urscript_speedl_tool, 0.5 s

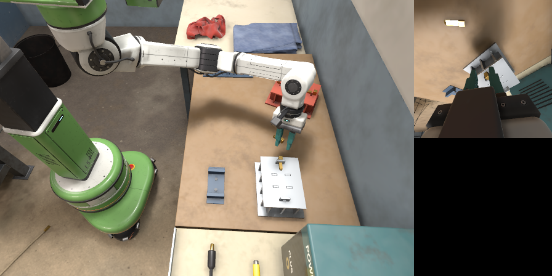R 243 710 456, -1 95 -31, 85 -16 -51, 28. Base. Camera 823, -2 83 56, 100 3 0

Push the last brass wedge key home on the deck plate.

speedl(in_tool([0.054, -0.010, -0.001, 0.01, 0.20, 1.14]), a=5)
rq_move(179)
set_base([0.000, 0.000, 0.000])
